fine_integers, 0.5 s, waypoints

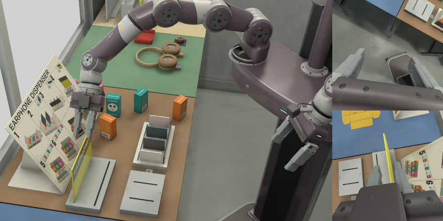R 657 -285 1034, 49 46 -74, 70 -72 2, 30. L 327 204 1164, 38 -21 -90, -48 -88 0, 94. Base. Camera 1106 651 1958, -50 -60 -63, -79 61 5
65707,-28502,103432,-25146,-10335,-9760,3046,32718,20387,116389,28642,-7348,6536,9400,0,0,0

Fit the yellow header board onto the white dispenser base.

67547,-26973,99921,-25062,-10107,-9624,3044,32776,20423,116363,28643,-7349,6537,9400,21,13,-1
